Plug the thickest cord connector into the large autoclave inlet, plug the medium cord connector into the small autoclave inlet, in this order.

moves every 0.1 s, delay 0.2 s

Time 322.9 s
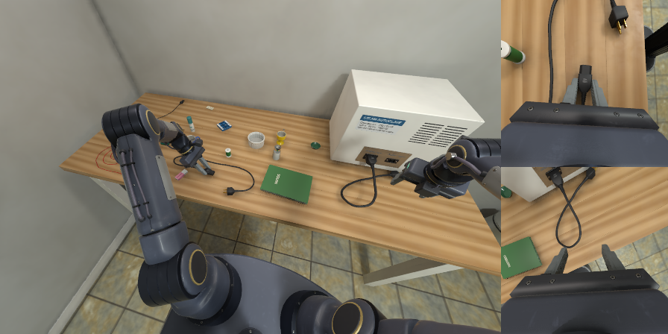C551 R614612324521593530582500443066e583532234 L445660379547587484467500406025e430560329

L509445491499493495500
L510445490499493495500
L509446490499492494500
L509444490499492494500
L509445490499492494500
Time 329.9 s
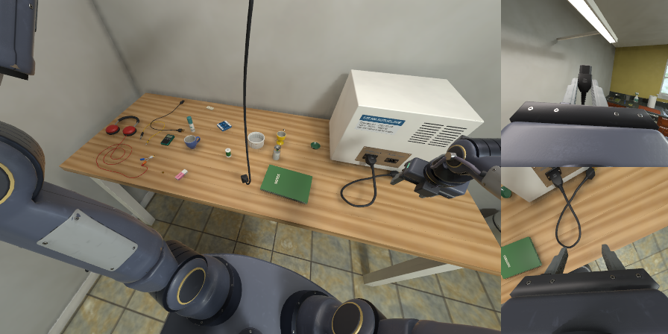C551 R614612325521593530582500443066e584532235 L500457348589469535536500407025e429531277

hold
hold
B500497500
B500492501
B500486501
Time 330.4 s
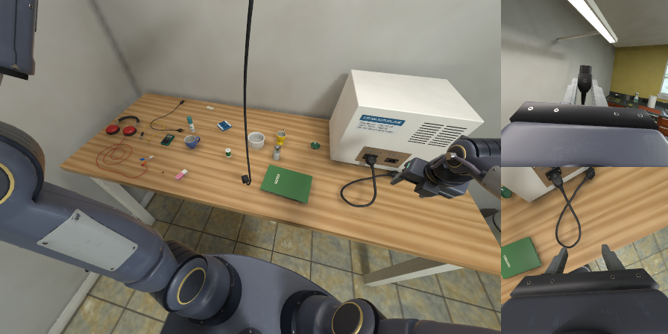C551 R614612325521593530582500443066e584532235 L500457348589469535536500407025e429531277

B501480501
B501474502
B501467502
B500462503
B501457503
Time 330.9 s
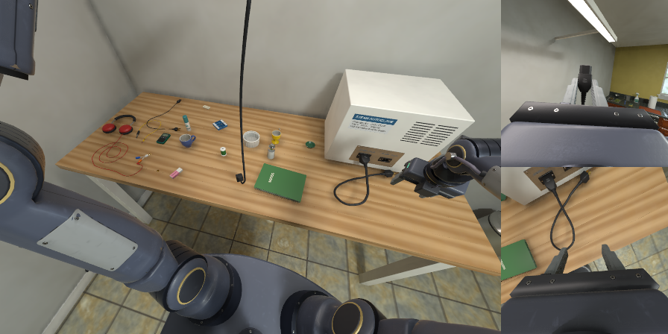C551 R614612325521593530582500443066e584532235 L499457348589469535536500407025e429531276

B501452503
B501446503
B501443504
B502439505
B502436505
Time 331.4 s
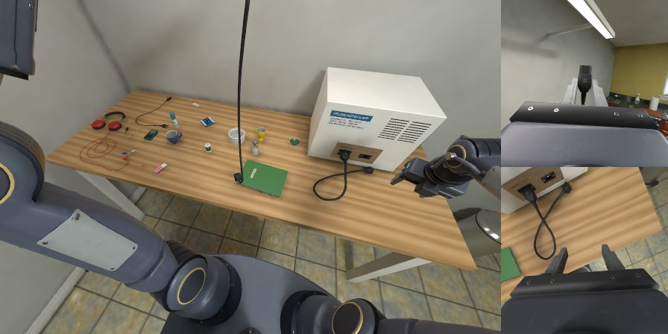C551 R614612325521593530582500443066e584532235 L500457348589469534536500407025e429531277

B502431505
B501429504
B501427505
B502424505
B502422506
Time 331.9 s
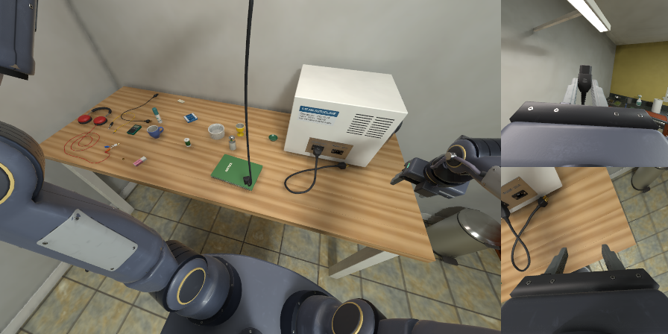C551 R614612325521593530582500443066e584532235 L500457348589469534536500407025e429531277

B502423505
L497500499 B502419506
B502420505
B502422505
B502422505
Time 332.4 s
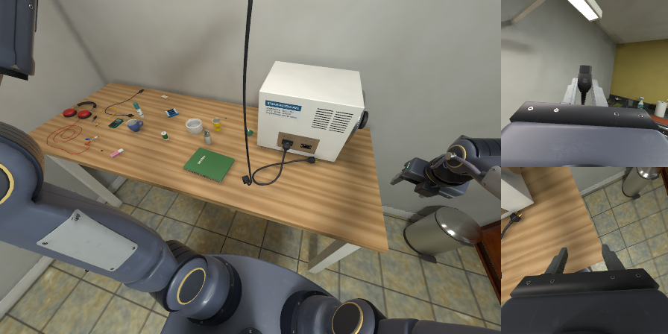C551 R614612325521593530582500443066e583532235 L500457348589469535536500407025e428531276

B502425506
B502425506
B502429505
B501429504
B501433504
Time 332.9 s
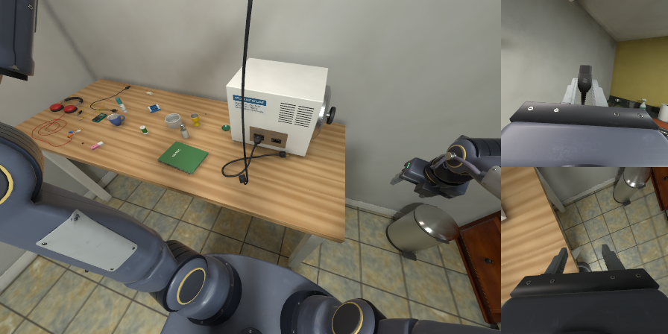C551 R614612325521593530582500443066e584532235 L500457348589469535536500407025e429531276

B501438504
B502440505
B502446504
B501450503
B501455503
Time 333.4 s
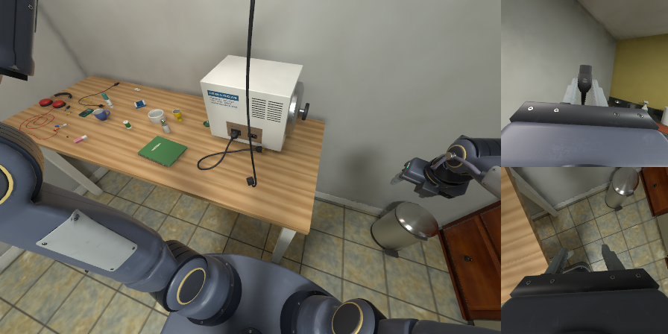C551 R614612325521593530582500443066e583532235 L500457348589469535536500407025e428531277

B501460503
B501466502
B500472502
B500478502
B500483501
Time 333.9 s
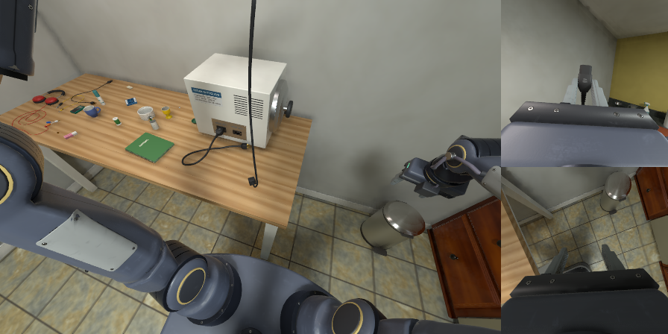C551 R614612325521593530582500443066e583532235 L500457348589469535536500407025e428531277

B501490500
hold
hold
hold
hold
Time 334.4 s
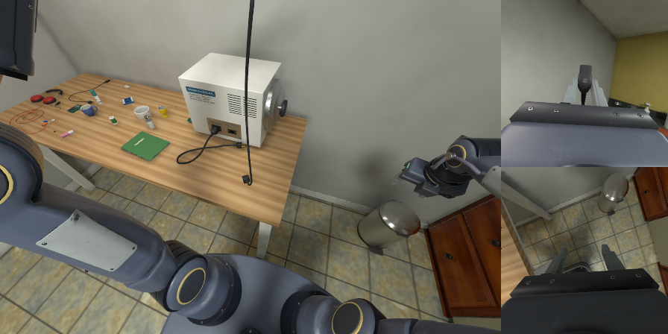C551 R614612325521593530582500443066e583532235 L500457348589469535536500407025e429531276

hold
hold
hold
hold
hold
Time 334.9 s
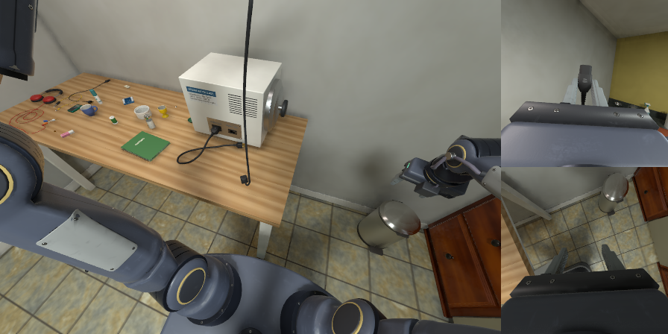C551 R614612325521593530582500443066e584532235 L500457348589469535536500407025e429531276

hold
hold
hold
hold
hold
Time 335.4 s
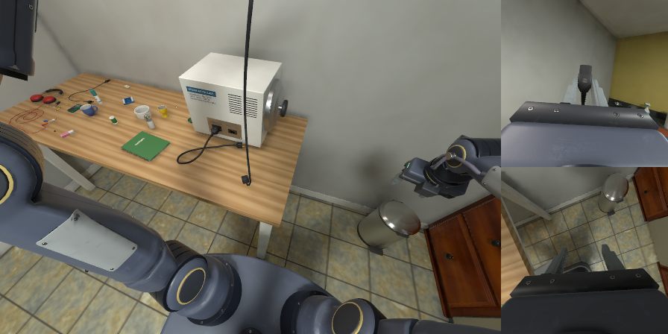C551 R614612325521593530582500443066e584532235 L500457348589469535536500407025e429531276

hold
hold
L501518511499499503500
L504537523498499506500
L505547530497499507500
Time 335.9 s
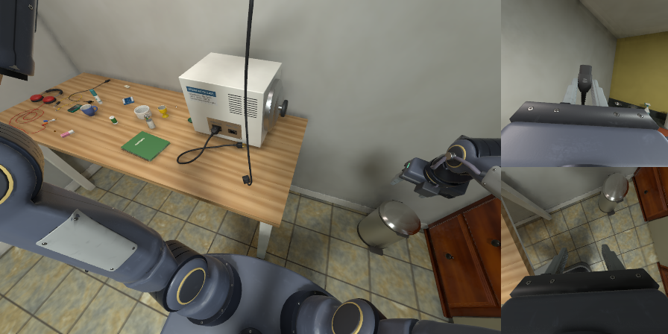C551 R614612325521593530582500443066e584532235 L500460350589470535537501407025e429531276

L504547529497499507500
L503548527497499508500
L502550525497498508500
L500551521496498509500
L498554518496497509500
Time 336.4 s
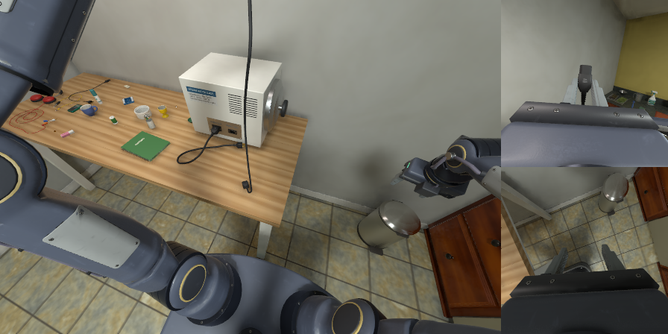C551 R614612325521593530582500443066e584532235 L502484365591484538539500408025e429531276

L496553514496497510500
L495555512495498510500
L494556511495498510500
L494555510496498509500
L494554510496497510500
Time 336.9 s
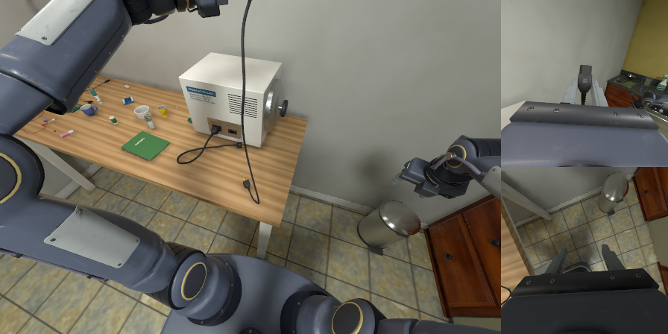C551 R614612325521593530582500443066e584532235 L500513373590502543543499410025e428531275

L494555510496497510500
L493555511496497510500
L491554511495497509500
L489555512495497509500
L488554512495495509500
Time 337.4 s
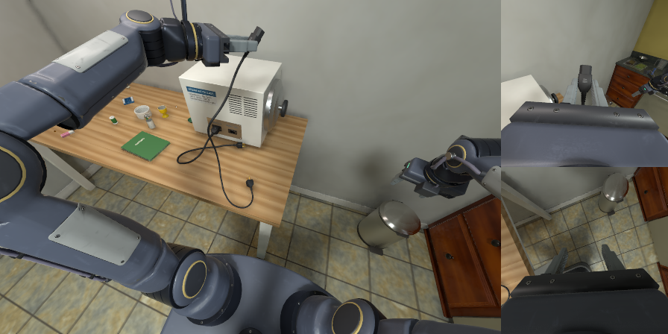C551 R614612325521593530582500443066e584532235 L497541379586520546547500412025e428531275

L487554513494492509500
L486554514493489508500
L484552515493487507500
L483553516493486507500
L482551515493487507500
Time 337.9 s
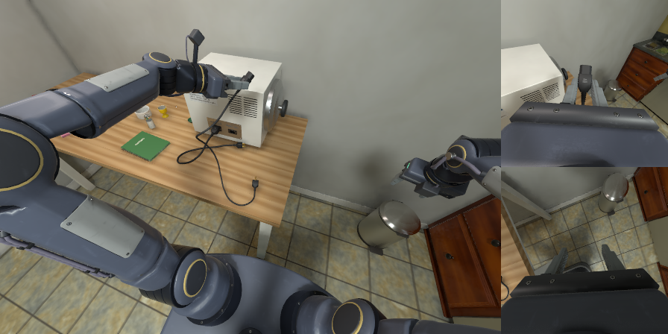C551 R614612325521593530582500443066e583532235 L490569387575537555560498420025e429531279

L481551515493487507500
L480552515493486507500
L480551515493486507500
L480551515493487507500
L480552515493487508500
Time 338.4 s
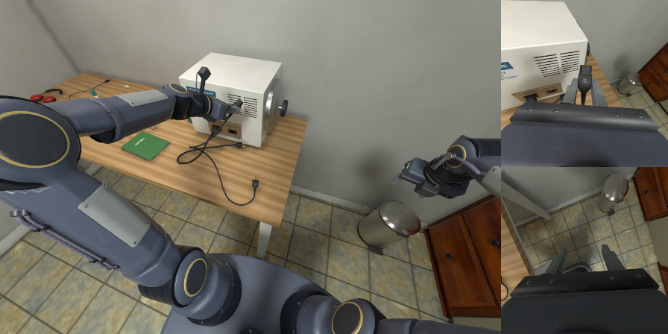C551 R614612325521593530582500443066e583532235 L480596395555552565577497437025e431533287

L481552516493486508500
L482550516493487507500
L485547516490490507500
L486546516487492507500
L489542516486493507500
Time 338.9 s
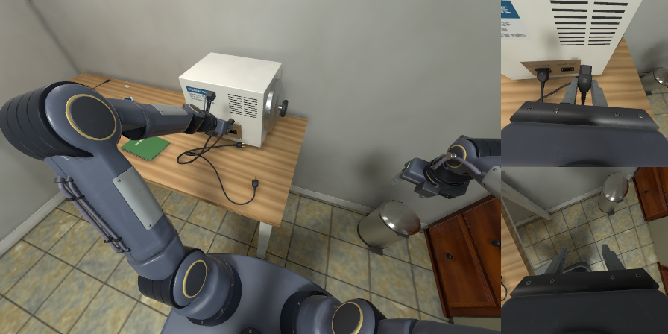C551 R614612325521593530582500443066e584532235 L471623403533568565589499455025e438536303

L490542516486494507500
L491541517486494507500
L493537518488494506500
L498528518493496503500
L503518517
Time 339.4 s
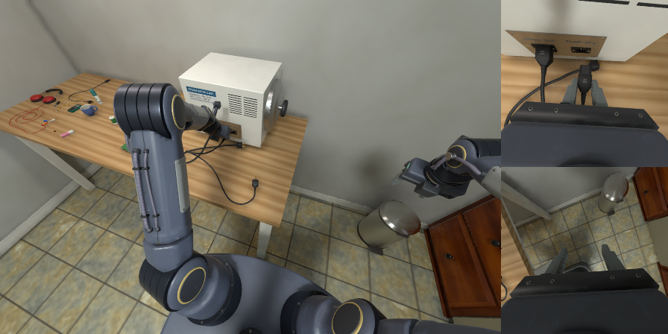C551 R614612325521593530582500443066e583532234 L466644412518585549594500465025e458546321

L505512517500500500500
L505510517
L504506511
hold
hold
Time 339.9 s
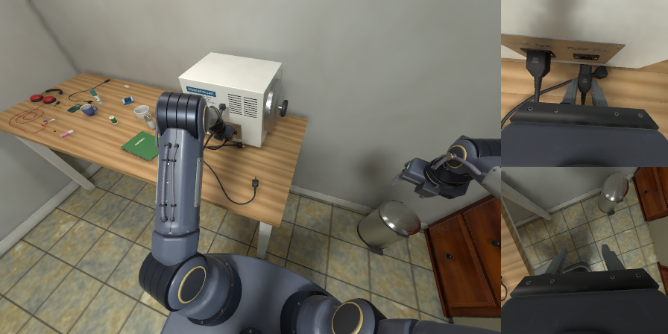C551 R614612324521593530582500443066e583532234 L468651421517587547594500466025e462555329

hold
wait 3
L500498500
hold
hold
hold
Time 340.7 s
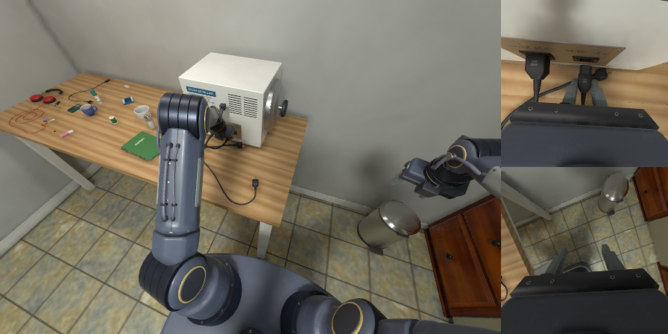C551 R614612324521593530582500443066e583532234 L468651421517587547594500466025e462555329

L500500502500499500500
L501501504500497500500
L502500505
L501499504
hold
hold
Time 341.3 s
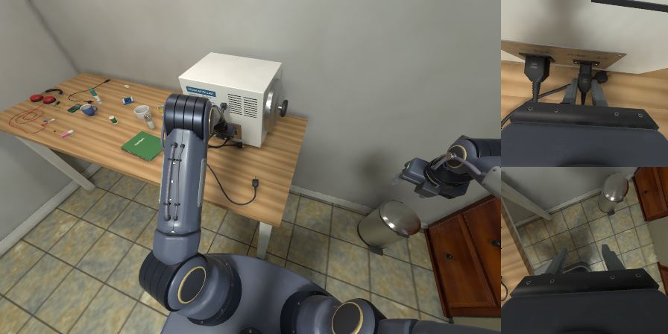C551 R614612324521593530582500443066e583532234 L468651423516587547595500469025e464556330

hold
L501499501
L502499502
L502499503
L501499503
hold
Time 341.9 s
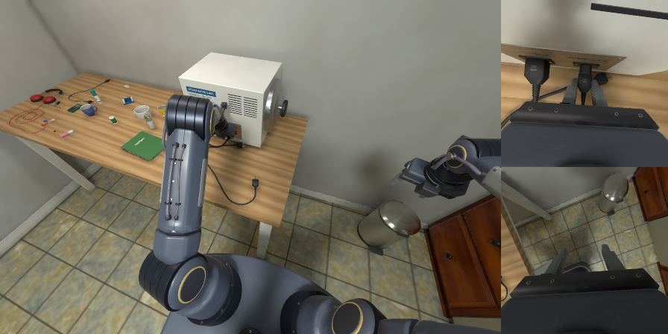C551 R614612324521593530582500443066e583532234 L469651424515587547595500469025e465557331

L500499500
hold
hold
L501499502
L502498505501500500500
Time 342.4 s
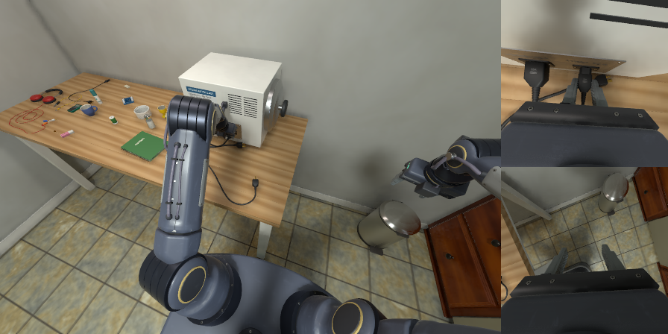C551 R614612324521593530582500443066e583532234 L469651425515587547595500469025e465557331

L503498508
L503498509
L504498510502500499500
L504498511
L504498511
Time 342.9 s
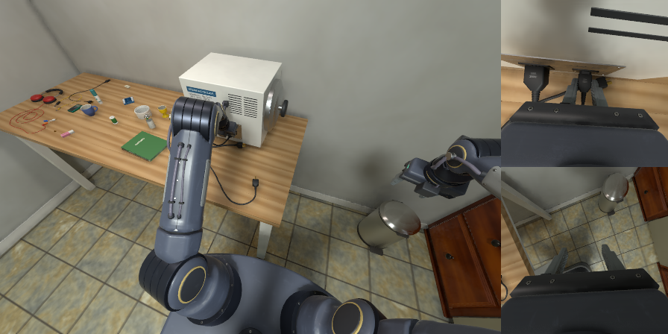C551 R614612325521593531582500443066e583532235 L470651427515587547595500469025e466559333

hold
hold
hold
L501498502
L499499497502500500500
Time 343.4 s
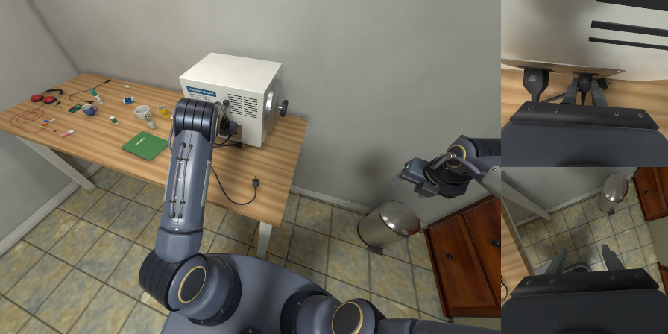C551 R614612325521593531582500443066e584532235 L470651429516587547595500469025e467560334

L499499497501500500500
hold
L500499497
hold
L500499497500500500527
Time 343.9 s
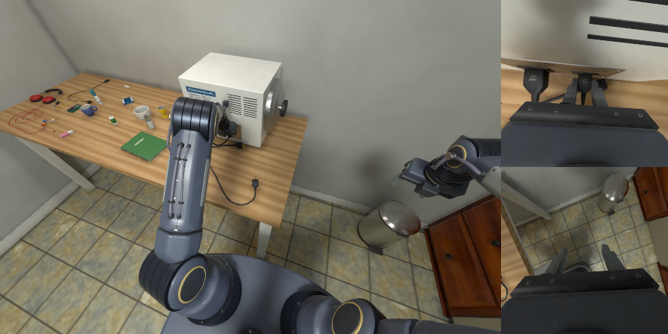C551 R614612324521593530582500443066e583532234 L470651427515587548595500469025e466559333

hold
hold
hold
hold
hold
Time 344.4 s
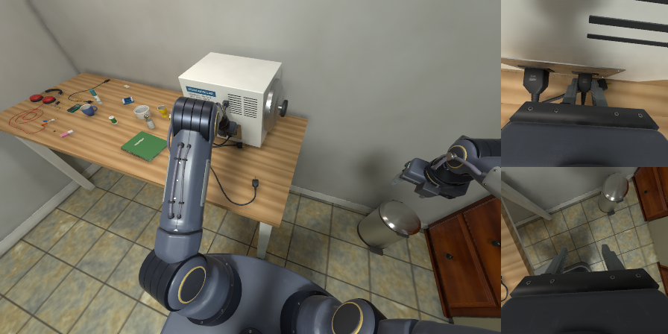C551 R614612324521593530582500443066e583532234 L470651427515587548595500469043e466559333

hold
hold
L499497498
L497485493
L495472487
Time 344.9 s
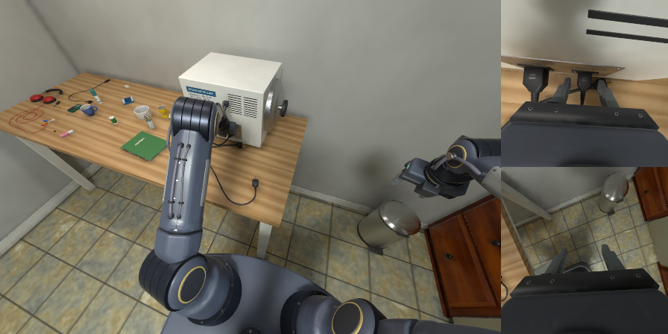C551 R614612324521593530582500443066e583532234 L470651427515587548595500469052e466559332

L493464483
L493464481500500500503
L494462479
L496461476499501500506
L496457472
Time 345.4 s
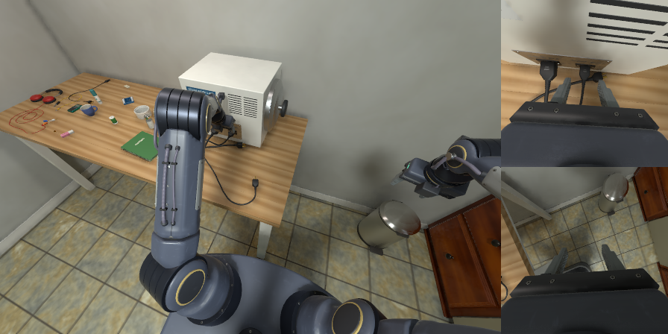C551 R614612324521593530582500443066e583532234 L467635419515586548595500469055e464547322

L496457470500500500504
L497456469500500500500
L497455469500501500504
L497456469499501500500
L497459471
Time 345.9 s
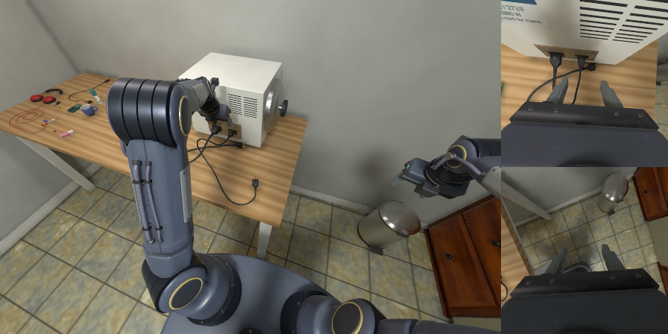C551 R614612325521593530582500443066e583532235 L466613404516586548595500468066e460534303

L498473481
L498489492
hold
hold
hold
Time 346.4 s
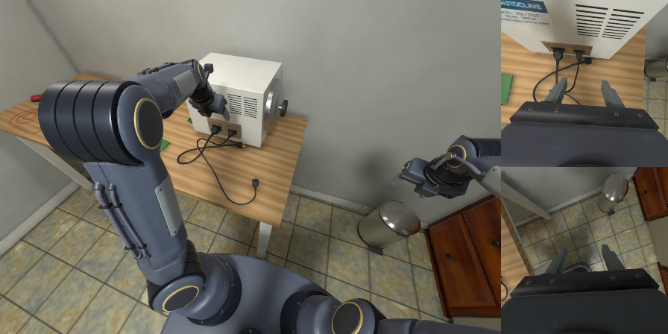C551 R614612325521593530582500443066e583532235 L465602397516587547595500467066e456530293

hold
hold
hold
hold
hold
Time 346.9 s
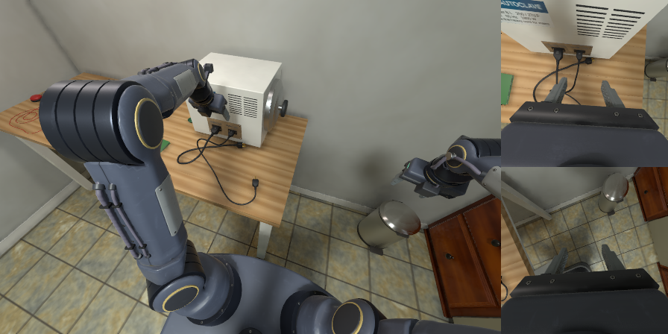C551 R614612325521593530582500443066e583532235 L465602397516587547595500467066e456530293

hold
hold
hold
hold
hold
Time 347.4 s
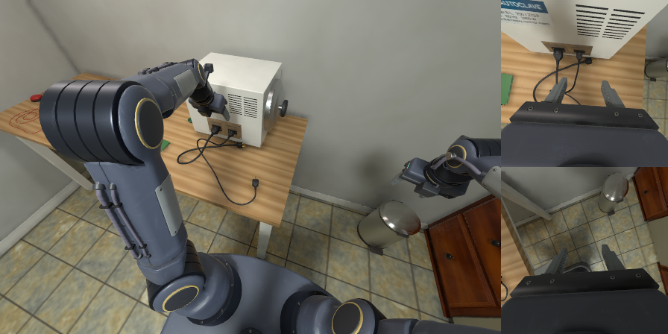C551 R614612325521593530582500443066e583532235 L465602397516587547595500467066e456530293

done
